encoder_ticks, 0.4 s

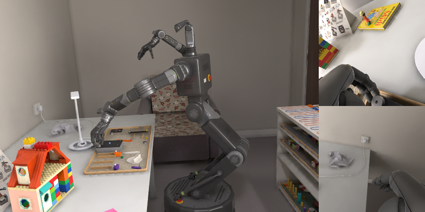R joints 105 61 -63 102 -82 83 -133, 461 -225 478, -5 41 -91, 99 12 0, 96, tips 15 -12 123, 21 106 124, 4 106 125, -13 107 122, -28 104 102. L joints 68 80 -93 93 43 -66 103, 412 581 58, 0 0 -100, -35 -94 0, 18, tips 16 -26 124, 24 -60 126, 6 -58 125, -10 -40 65, -21 -39 59. Torso joints 285. Base. Camera -648 1992 696, 41 -88 -24, -91 -40 -7
3245,2742,1332,3211,1117,2990,538,96,15,-12,123,21,106,124,4,106,125,-13,107,122,-28,104,102,2827,2953,991,3111,2535,1294,3219,18,16,-26,124,24,-60,126,6,-58,125,-10,-40,65,-21,-39,59,285,0,0,2048

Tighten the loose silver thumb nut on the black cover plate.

3245,2743,1333,3211,1117,2990,538,96,15,-12,123,21,106,124,4,106,125,-13,107,122,-28,104,102,2796,3044,987,3112,2589,1635,2799,1,16,-38,121,23,-49,123,6,-52,122,-10,-40,61,-20,-40,55,285,0,0,2048
